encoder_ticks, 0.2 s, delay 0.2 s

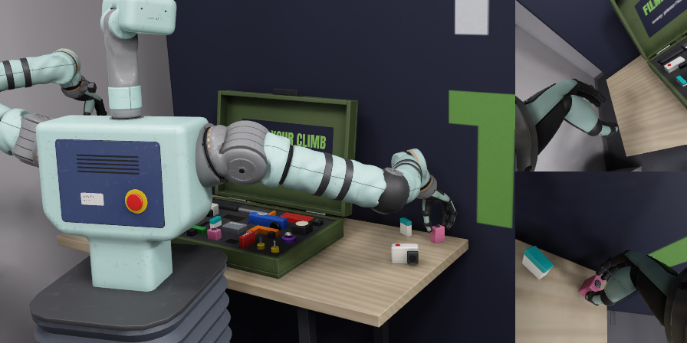R joints 31 65 -26 75 60 -73 78, 537 -549 42, 0 0 -100, 73 -68 0, 35, tips 13 16 105, 18 64 106, 3 64 105. L joints 76 104 -52 130 108 -81 76, 415 311 311, 0 0 -100, -100 0 0, 44, tips 13 -11 105, 18 -68 106, 3 -68 106. Torso joints 282. Base. Camera -1389 -787 780, 90 33 -29, 32 -94 -6
2405,2786,1752,2898,2726,1214,2930,35,13,16,105,18,64,106,3,64,105,2917,3232,1452,3532,3282,1123,2914,44,13,-11,105,18,-68,106,3,-68,106,282,0,0,2048

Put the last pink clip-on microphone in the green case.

2401,2782,1750,2895,2718,1221,2931,12,13,21,104,18,57,106,3,56,105,2917,3232,1452,3532,3282,1123,2914,44,13,-11,105,18,-67,106,4,-67,106,282,0,0,2048
